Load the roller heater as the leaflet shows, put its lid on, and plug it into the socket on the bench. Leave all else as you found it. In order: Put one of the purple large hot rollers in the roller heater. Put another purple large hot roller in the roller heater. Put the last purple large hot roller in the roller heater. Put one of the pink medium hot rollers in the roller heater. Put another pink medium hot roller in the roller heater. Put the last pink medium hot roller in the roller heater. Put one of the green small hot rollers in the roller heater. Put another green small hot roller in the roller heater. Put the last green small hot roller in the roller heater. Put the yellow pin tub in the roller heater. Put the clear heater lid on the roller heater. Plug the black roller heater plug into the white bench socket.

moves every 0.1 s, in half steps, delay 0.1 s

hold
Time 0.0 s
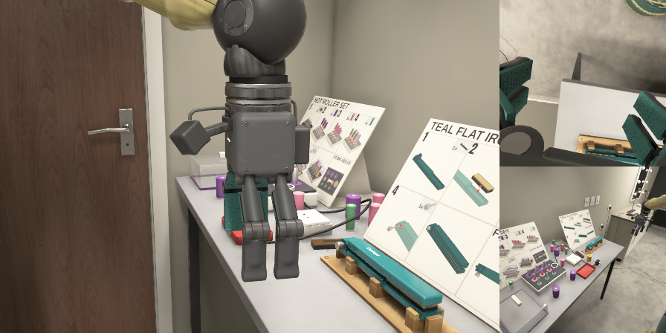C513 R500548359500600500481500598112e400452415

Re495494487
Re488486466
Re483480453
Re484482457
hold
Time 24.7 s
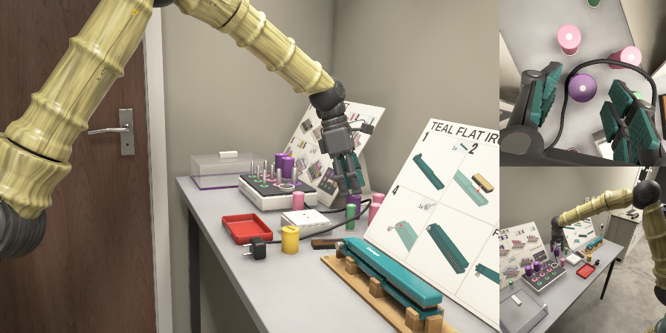C513 R560575517529595489466499406059e454462467

R500530500
R497522499
R497510499
hold
hold
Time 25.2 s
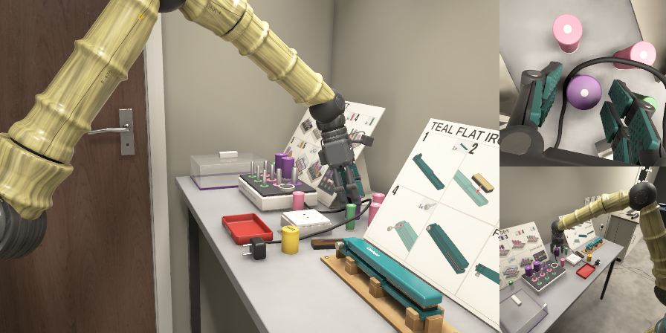C513 R561582517529595489466499406059e456464469

R498498501500500500460
R498498501500500500460
R498498501500500500460
R499498498500500500464
hold
hold
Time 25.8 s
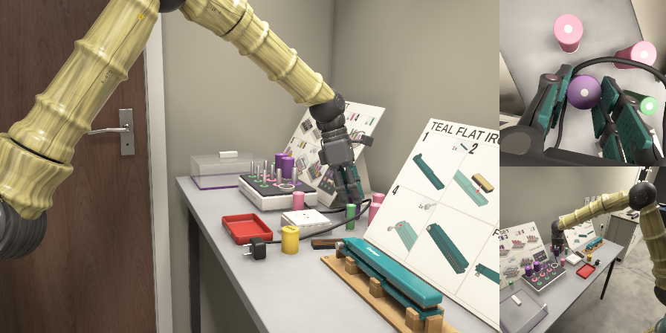C513 R561582517529595489466499406036e456464469

R498498501
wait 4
R499498498
hold
R499500498
hold
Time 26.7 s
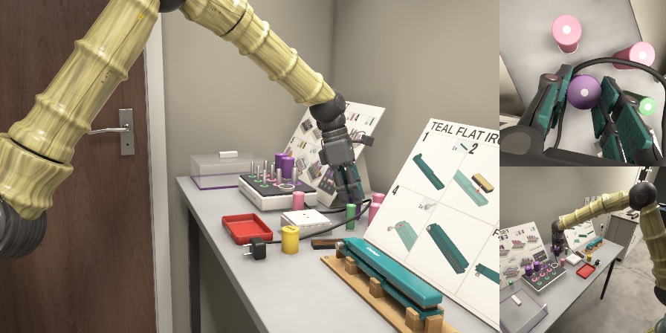C513 R561582516529595489466499406036e456464468

hold
R500482500
R498460501
R493428505500504500500
R488406512500508500500e454476510
R474416530500520500500e438482554
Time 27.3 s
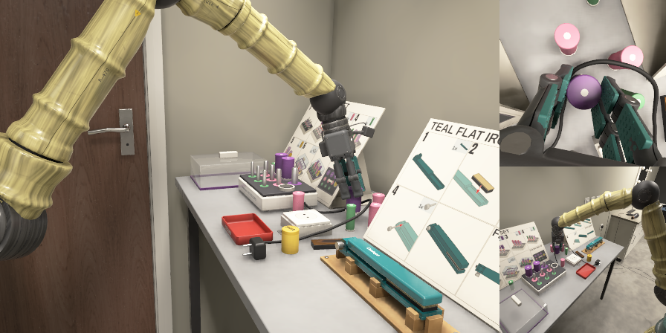C513 R561574517529595489465499406036e454462466

R460442549500532500500e439492577
R456468555500538500500
R456478555500538500500
R456482555500538500500
R453482559500536500500
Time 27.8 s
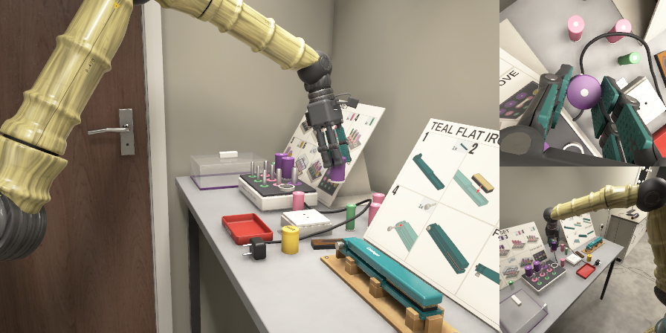C513 R551559528525595482441500420036e439460483

R451484559500538500500
R453482559500538500500
R453482559500538500500
R454482556501538502500
R454484556501536502500
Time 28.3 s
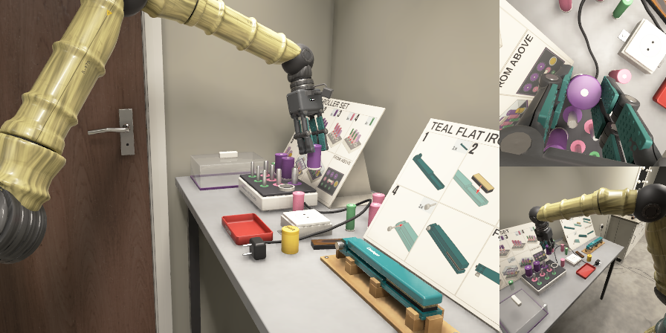C513 R538555544517595474416500446036e429464500

R457488553500534500500e477526549
R470502536500526500500e484522539
R484518520501514502500
R495516504
hold
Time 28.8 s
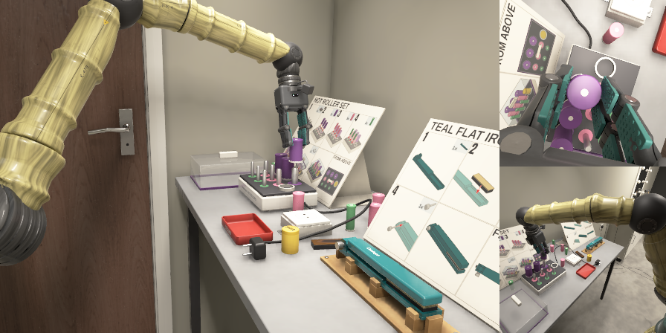C513 R529554556510595470405500469036e424470510

hold
R498496501
hold
R500506500
R500512500500502500500
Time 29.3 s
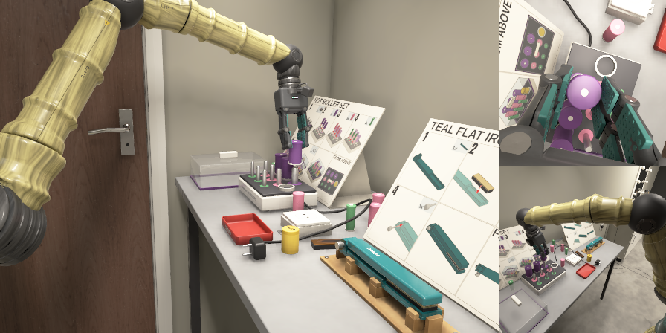C513 R529555556509595471405500469036e425470510

R502520499
R502526499
R498536501
R498546501
R500546500
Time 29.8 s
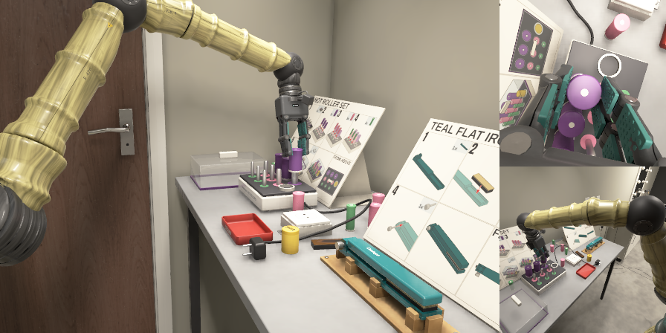C513 R529561556509595471405500470036e426471512

R500534500
R497518499
hold
hold
hold
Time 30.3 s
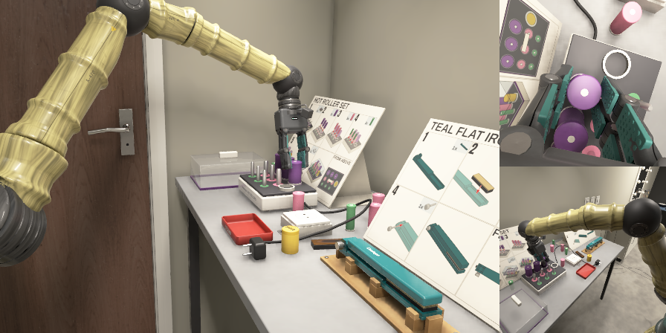C513 R529569556509595471405500470036e427473513

R500500500500500500510
R500500500500500500509
hold
hold
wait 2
R498482501e492498501
